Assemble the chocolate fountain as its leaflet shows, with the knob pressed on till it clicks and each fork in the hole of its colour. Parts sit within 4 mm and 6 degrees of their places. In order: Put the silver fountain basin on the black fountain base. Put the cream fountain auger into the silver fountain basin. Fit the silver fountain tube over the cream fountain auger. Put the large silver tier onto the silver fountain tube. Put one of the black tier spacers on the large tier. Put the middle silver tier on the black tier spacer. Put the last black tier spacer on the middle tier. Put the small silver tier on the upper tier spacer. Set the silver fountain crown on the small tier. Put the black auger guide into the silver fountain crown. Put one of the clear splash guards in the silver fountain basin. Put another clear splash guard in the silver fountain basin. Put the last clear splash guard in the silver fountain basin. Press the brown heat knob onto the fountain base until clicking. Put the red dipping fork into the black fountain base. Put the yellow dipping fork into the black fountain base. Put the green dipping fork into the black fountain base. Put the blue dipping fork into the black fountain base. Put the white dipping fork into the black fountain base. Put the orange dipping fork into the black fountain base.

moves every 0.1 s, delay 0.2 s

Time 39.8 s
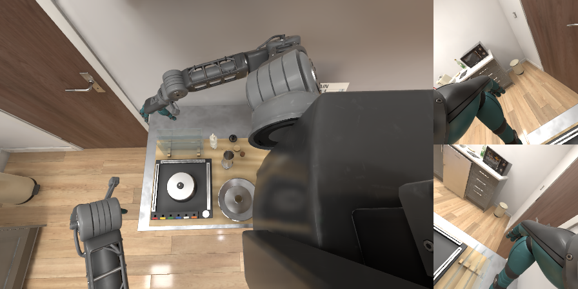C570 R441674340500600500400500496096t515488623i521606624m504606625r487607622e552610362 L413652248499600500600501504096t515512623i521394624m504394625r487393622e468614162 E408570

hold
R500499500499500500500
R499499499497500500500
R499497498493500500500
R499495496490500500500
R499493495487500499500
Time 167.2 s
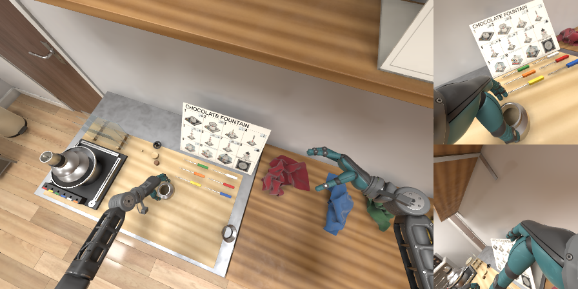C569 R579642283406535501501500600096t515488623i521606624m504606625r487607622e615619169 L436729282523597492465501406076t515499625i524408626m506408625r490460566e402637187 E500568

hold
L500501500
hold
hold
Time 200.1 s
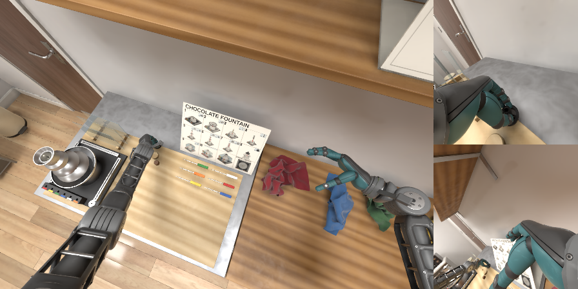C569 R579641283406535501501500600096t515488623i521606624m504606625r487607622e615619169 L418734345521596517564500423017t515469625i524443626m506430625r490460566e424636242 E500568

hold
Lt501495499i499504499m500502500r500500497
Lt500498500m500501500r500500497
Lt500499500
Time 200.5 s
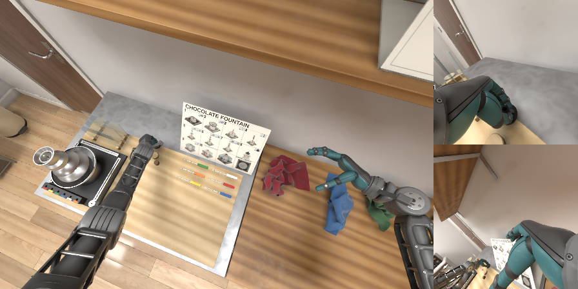C569 R579641283406535501501500600096t515488623i521606624m504606625r487607622e615619169 L418734345521596517564500423011t515465623i524443625m506434624r490460564e424636242 E500568

Lt501498500r500500497
L500499500t501496499r500499498
L500495500m500501500
L499489499
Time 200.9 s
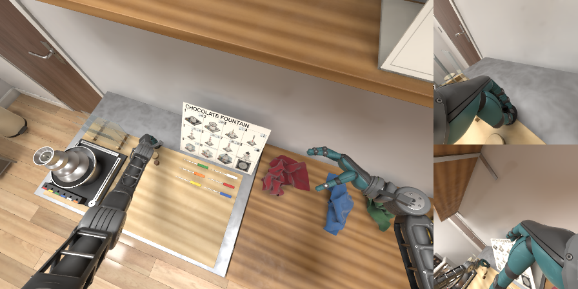C569 R579641283406535501501500600096t515488623i521606624m504606625r487607622e615619169 L418734345521596517564500423011t515466624i524444625m506435624r490460561e424636242 E500568

L492481497
L483475493500501500500
L474467489500502500500t502495499e464500471
L469462487500503500500e458495470
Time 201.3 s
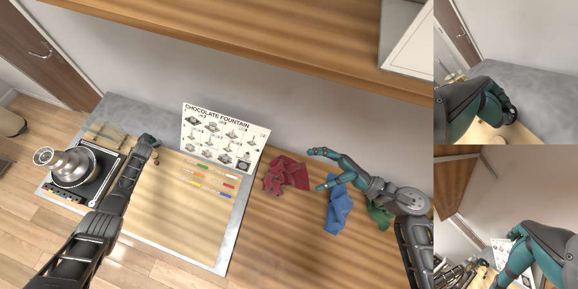C568 R579641283406535501501500600096t515488623i521606624m504606625r487607622e615619169 L417729344521596517564500423011t515466624i524444625m506436624r490459559e420638238 E500568

L467460486500503500500t502494499i499505499m500501500e458491472
L467460486500503500500t502494498r500499499
L467460486500503499500t502493498i499507498m500502499r500499498
L466460486500503499500t502492497
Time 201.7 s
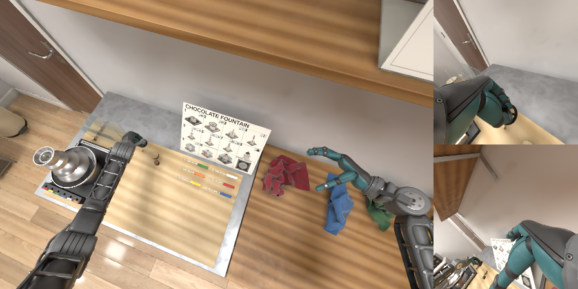C569 R579641283406535501501500600096t515488623i521606624m504606625r487607622e615619169 L404714339521596516561500421010t515465624i524444626m506436624r490459559e404637225 E500568

L465461485500503500500t502491497i498508497m500503499r500499498
L464462484500503500500
L463463484500504500500i499504498m500504499
L463463485500504500500i500502499m500505498
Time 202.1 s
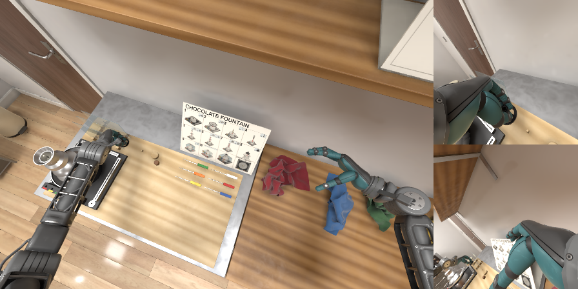C569 R579641283406535501501500600096t515488623i521606624m504606625r487607622e615619169 L390696332522596516557500418005t516462623i523447625m506437624r490457557e388628215 E500568

L465461485500504499500t500495499e467460486
L466460485499504499500r500500499
L465461485499504500500
L464464484500503500500
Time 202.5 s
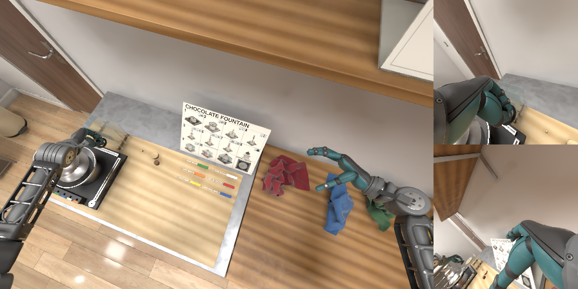C569 R579641283406535501501500600096t515488623i521606624m504606625r487607622e615619169 L374680325523596515553501415003t517461623i523450624m506436624r490457556e373614208 E500568

L460471482500503500500i499502499
L456477481500504500500
L453485480500504500500t499494498e494483489
L452492479500504499500
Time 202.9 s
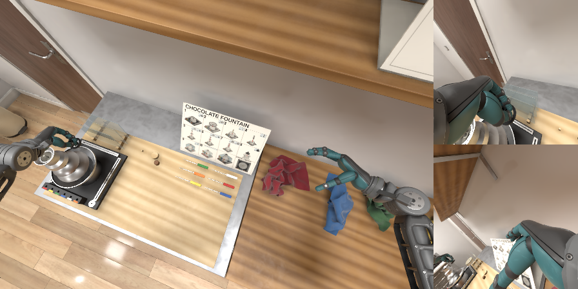C569 R580645282406535499499500600096t515488623i521606624m504606625r487607622e618623169 L359668314523596514550500413003t517461623i523450624m506436624r490457555e366599198 E500568

L456499480500503499500
L462502483500503500500t500495498i500502500m500506498
L476506489
L490508496
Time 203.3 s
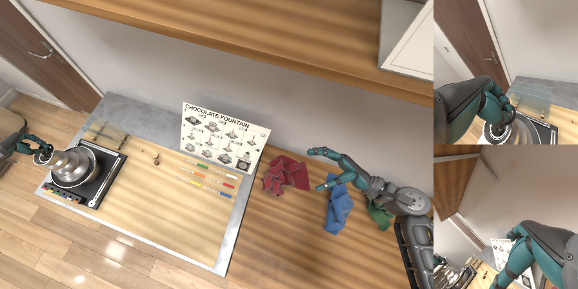C569 R579641283406535501501500600096t515488623i521606624m504606625r487607622e615619169 L337660310524596512543501410003t516461623i522450624m506436624r490457555e362592198 E500568

L498506499
hold
hold
L500500500
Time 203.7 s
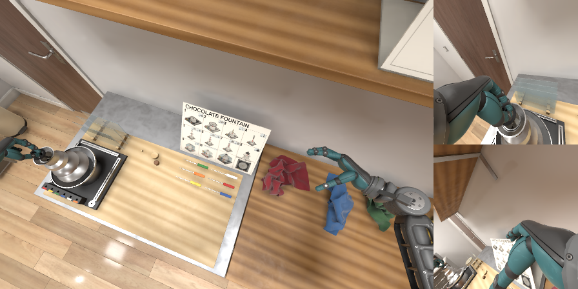C569 R579641283406535501501500600096t515488623i521606624m504606625r487607622e615619169 L331663307525596512542500409003t516462623i523451624m506437624r490457555e363594198 E500568

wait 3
L501500500500500502500
L502501500500500504500
L504502500500500508500
L505502500500501510500
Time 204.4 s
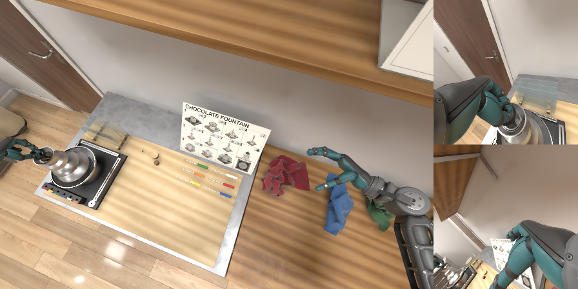C569 R579641283406535501501500600096t515488623i521606624m504606625r487607622e615619169 L331663307523597511542501409003t516462623i523451624m506437624r490457555e363594198 E500568

L505504500500501508500
L503506500500500504500e499496500
L501508500
L499509500500500501500
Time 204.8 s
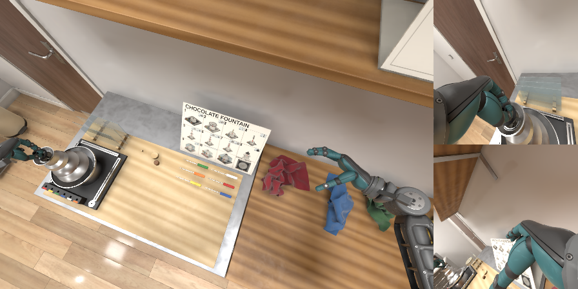C569 R579641283406535501501500600096t515488623i521606624m504606625r487607622e615619169 L332664306512599511541506409003t516462623i523451624m506437624r490457555e362592196 E500568

L500509500
L500508500
L500505500
hold
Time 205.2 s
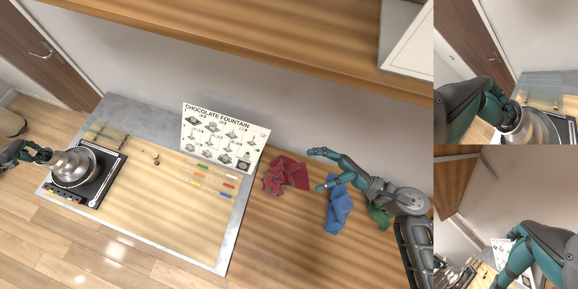C569 R581645282406535499499500600096t515488623i521606624m504606625r487607622e618623169 L334672302510599512542506410003t516462623i523451624m506437624r490457555e365596193 E500568

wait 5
Lt499497500m500503499
Lt500501500i500501500m500501500
Lt500502500i500498500m500498500
Lt500504500i500495500m500496500
Lt500511500i502480502m500489500r500501503
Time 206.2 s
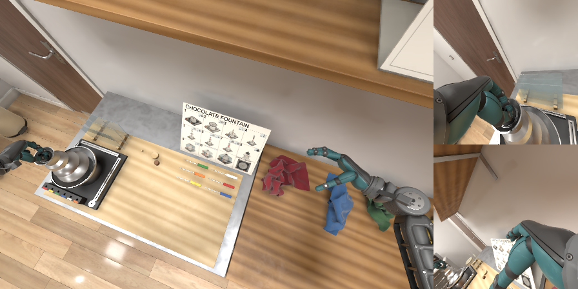C569 R580645282406535499499500600096t515488623i521606624m504606625r487607622e618623169 L334673302510599512542507410004t516463624i523451624m506437624r490457555e365596193 E500568

Lt499512501i501479501m500488501r500502506
Li500485501m500495501r500503507
Lm500502501r500502506
Li500499500m500505500r500501505
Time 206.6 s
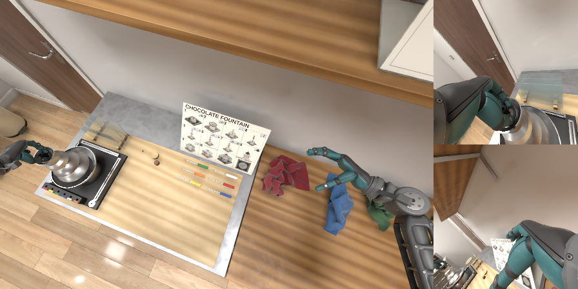C569 R580645282406535499499500600096t515488623i521606624m504606625r487607622e618623169 L334673302510599512542506410030t516473624i524432625m506426625r490459559e365596193 E500568

Lt500502500
hold
hold
Lt499502500
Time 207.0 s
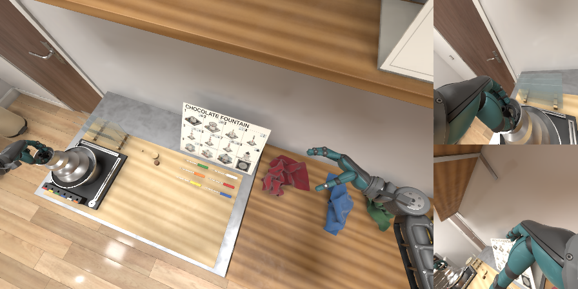C569 R580645282406535499499500600096t515488623i521606624m504606625r487607622e618623169 L334673302510599512542506410031t515476624i524430625m506430625r490460565e365596193 E500568

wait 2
L500495500
L502491500t500502501
L510491503500502500500t500501500
L521494507500505500500t500499500
L535496510499508501500e498495502
